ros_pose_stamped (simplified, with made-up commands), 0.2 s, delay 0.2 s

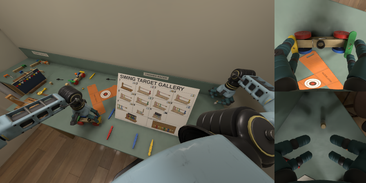R 162 -707 61, 0 0 -100, -100 6 0, 32, tips 19 -24 109, 19 24 109, -19 24 109, -19 -24 109. L 495 72 63, 3 4 -100, 57 82 5, 112, tips 19 74 127, 19 -60 132, -19 -56 134, -19 68 129. Base. Head -32 50. Camera 119 -43 617, 54 -34 -77, -53 -85 0
right_pose: {position: {x: 0.1625, y: -0.7066, z: 0.0608}, orientation: {x: 0.687, y: -0.727, z: 0.002, w: 0.001}}
right_gripper: {position: 0.0320}
right_thumb: {thumb_x: 0.0186, thumb_y: -0.0241, thumb_z: 0.1089}
right_index: {index_x: 0.0186, index_y: 0.0241, index_z: 0.1089}
right_middle: {middle_x: -0.0186, middle_y: 0.0240, middle_z: 0.1089}
right_ring: {ring_x: -0.0186, ring_y: -0.0238, ring_z: 0.1094}
left_pose: {position: {x: 0.4947, y: 0.0716, z: 0.0635}, orientation: {x: 0.301, y: 0.953, z: 0.023, w: 0.007}}
left_gripper: {position: 0.1117}
left_thumb: {thumb_x: 0.0186, thumb_y: 0.0742, thumb_z: 0.1266}
left_index: {index_x: 0.0186, index_y: -0.0602, index_z: 0.1318}
left_middle: {middle_x: -0.0186, middle_y: -0.0564, middle_z: 0.1341}
left_ring: {ring_x: -0.0186, ring_y: 0.0680, ring_z: 0.1294}
base: {forward: 0.0000, left: 0.0000, turn_left: 0.000}
head: {pan: -0.556, tilt: 0.872}

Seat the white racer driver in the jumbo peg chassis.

right_pose: {position: {x: 0.1618, y: -0.7067, z: 0.0604}, orientation: {x: 0.687, y: -0.727, z: 0.002, w: 0.001}}
right_gripper: {position: 0.0316}
right_thumb: {thumb_x: 0.0186, thumb_y: -0.0236, thumb_z: 0.1094}
right_index: {index_x: 0.0186, index_y: 0.0241, index_z: 0.1088}
right_middle: {middle_x: -0.0186, middle_y: 0.0236, middle_z: 0.1088}
right_ring: {ring_x: -0.0186, ring_y: -0.0238, ring_z: 0.1093}
left_pose: {position: {x: 0.4941, y: 0.0713, z: 0.0967}, orientation: {x: 0.301, y: 0.954, z: 0.021, w: 0.007}}
left_gripper: {position: 0.1063}
left_thumb: {thumb_x: 0.0186, thumb_y: 0.0642, thumb_z: 0.1309}
left_index: {index_x: 0.0186, index_y: -0.0592, index_z: 0.1320}
left_middle: {middle_x: -0.0186, middle_y: -0.0627, middle_z: 0.1312}
left_ring: {ring_x: -0.0186, ring_y: 0.0641, ring_z: 0.1309}
base: {forward: 0.0000, left: -0.0001, turn_left: 0.000}
